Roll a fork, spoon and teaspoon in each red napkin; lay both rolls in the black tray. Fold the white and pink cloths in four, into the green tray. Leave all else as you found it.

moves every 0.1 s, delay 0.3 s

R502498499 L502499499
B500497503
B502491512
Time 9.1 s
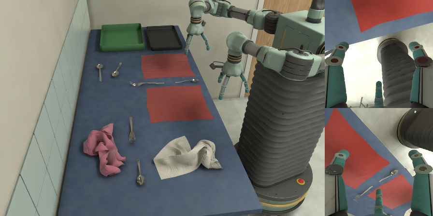C537 R543681635500600500539500408142t500418647i571541647m429541647e583642689 L576685531500600500461500592142t500582647i571459647m429459647e616622474

B504482525
R499500502 L499499502 B505472538
B507463549
R499501503 B509457558
B511452565
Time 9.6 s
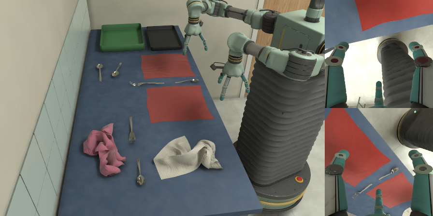C537 R538680632500600500543500410142t500418647i571541647m429541647e577642689 L576685530500600500456500590142t500582647i571459647m429459647e618622475

B512447571
B513445575
B513444577
B513444576
B512446573
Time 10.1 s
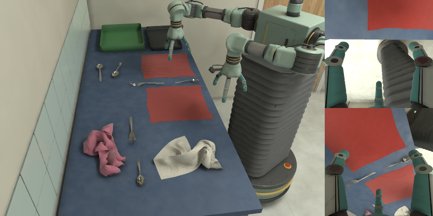C537 R512681618500600500563500423142t500418647i571541647m429541647e540642683 L573685528500600500436500577142t500582647i571459647m429459647e627622483

B511450568
B510454562
B508460554
B506468543
B505477531
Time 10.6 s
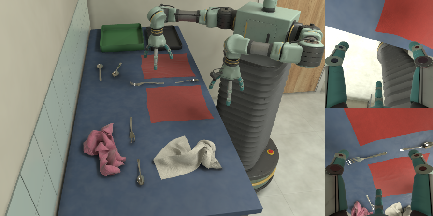C537 R489681594500600500582500443142t500418647i571541647m429541647e498642663 L572685524500600500418500557142t500582647i571459647m429459647e637622496

B503486519
hold
hold
hold
hold
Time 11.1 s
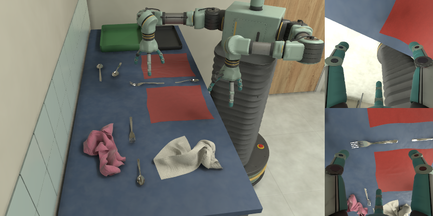C537 R480681581500600500589500454142t500418647i571541647m429541647e477642649 L572685522500600500411500546142t500582647i571459647m429459647e640622503

hold
hold
hold
hold
hold
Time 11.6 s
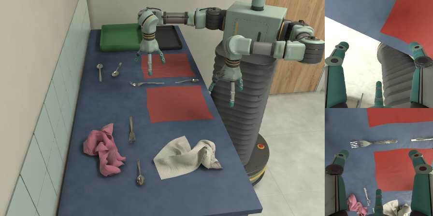C537 R481681581500600500588500453142t500418647i571541647m429541647e478642649 L572685522500600500411500546142t500582647i571459647m429459647e640622504

hold
hold
hold
R498500504500499500500t500505500i496498500m504498500 L505499499t500495500i495503500m505503500
R495501507t500512500i490494500m510494500 L509498497t500488500i489506500m511506500
R493502510500498500500t500511500i490494500m510494500 L512498495t500488500i490506500m510506500
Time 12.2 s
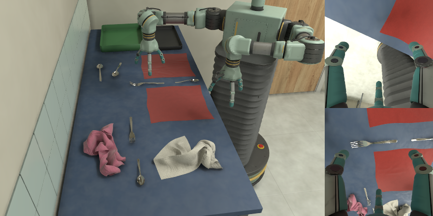C537 R481681581500600500588500453142t500418647i571541647m429541647e477642649 L572685522500600500411500546142t500582647i571459647m429459647e640622504

R492502511500498500500t500509499i491495499m509495499 L512498495t500491500i491505500m509505500
R491502511500497500500t500506500i491495500m509495500 L512498495t500494500i490506500m510506500
R490503511t500505500i490494500m510494500 L512498495t500495500i490506500m510506500
R489503512500497500500t500506500i490494500m510494500 L513498494t500495500i491505500m509505500
R488503513500497501500t500507500i490494500m510494500 L515498494t500493500i490506500m510506500
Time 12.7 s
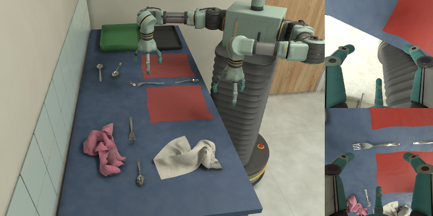C537 R478682584500600500589500455121t500431647i559534647m441534647e478642652 L575685521500600500411500546121t500569647i559466647m441466647e643622503

R487503514500497501500t500508500i490494500m510494500 L516497493t500492500i490506500m510506500
R487504515500497501500t500508500i490494500m510494500 L517497492t500492500i490506500m510506500
R486505516500496500500t500508500i490494500m510494500 L518497492t500492500i490506500m510506500
R485505517500496500500t500508500i489494500m510494500 L519498492t500491500i490506500m510506500
R483505518500496500500t500508500i489494500m511494500 L520497491t500491500i489506500m511506500
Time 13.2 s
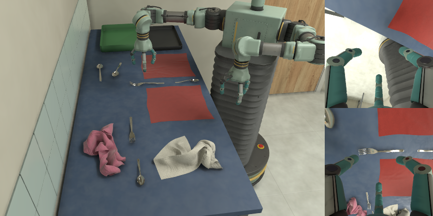C537 R472684590500600500591500460091t500441647i544525647m456526647e479642658 L581684518500600500411500546091t500559647i544475647m456475647e649621502

R482505518500496500500t500511500i489494500m511494500 L520497490t500489500i489506500m511506500
R482506519500495500500t500512500i495497500m505497500 L521497490t500488500i495503500m505503500
R481507520500495500500t500512500i496497500m505497500 L522497490t500487500i496503500m504503500
R481507521500495501500t500512500 L523497489t500488500
R480506521500496501500t500504499i492496498m508496498 L523497489t500492497i487507495m513507495
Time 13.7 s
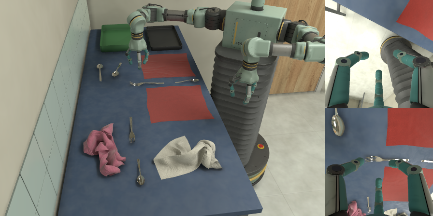C537 R464687597500600500594500465058t500455647i529517647m471517647e480641665 L589683513500600500411500546058t500544647i529483647m471483647e658620501

R480506521500495501500t500513495i481489491m519489491 L523498489t500497500i499500500m501500500
R480506521500495500500t500503499i497499499m503498499 L523497489t500499500
R481507521500495500500t500510498i493496497m507496497 L523497489i505497502m495497502
R481507520500495500500t500497502i511506504m489506504 L523497490t500499500
R481506520500496501500t500497502 L522497490
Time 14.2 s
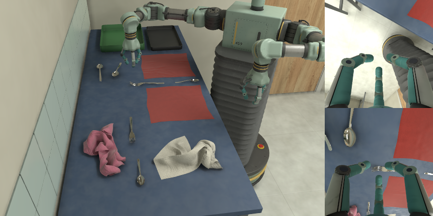C537 R455691607500600500596500473030t500471645i518510644m482510644e482640671 L599683508500600500411500546033t500529646i519489645m481489645e669620501

R482505519500496501500 L521497490
R483505518500496501500 L520497490
R484505518500496500500 L520498491
R484505517500496500500 L519498492
R485505516500496500500 L518498492
